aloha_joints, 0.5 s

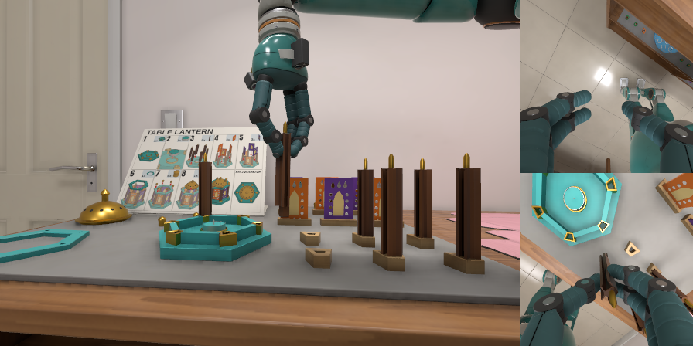R joints 129 75 -79 107 -68 98 -44, 465 -204 162, 0 -4 -100, 27 -96 4, 2, tips 0 -10 145, 12 9 146, -12 9 146. L joints 155 106 -92 122 -54 110 -37, 327 324 235, 0 0 -100, 0 -100 0, 35, tips 0 27 145, 12 -25 146, -12 -25 146. Torso joints 403. Base. Head -25 0. Camera 180 -37 123, 91 -42 0, -42 -91 0
[2.701, 1.842, -1.599, 2.135, -0.938, 1.920, -0.642, 0.28, 0.000, 0.027, 0.145, 0.012, -0.025, 0.146, -0.012, -0.025, 0.146, 2.246, 1.304, -1.387, 1.859, -1.183, 1.711, -0.774, 0.01, 0.000, -0.010, 0.145, 0.012, 0.009, 0.146, -0.012, 0.009, 0.146, 0.403, 0.000, 0.000, 0.000, -0.430, 0.000]

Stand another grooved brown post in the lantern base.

[2.704, 1.842, -1.597, 2.133, -0.936, 1.922, -0.641, 0.28, 0.000, 0.027, 0.145, 0.012, -0.026, 0.146, -0.012, -0.026, 0.146, 2.296, 1.182, -1.472, 1.629, -1.181, 1.713, -0.267, 0.00, 0.000, 0.017, 0.128, 0.012, -0.012, 0.135, -0.012, -0.013, 0.134, 0.402, 0.000, 0.000, 0.000, -0.429, 0.000]
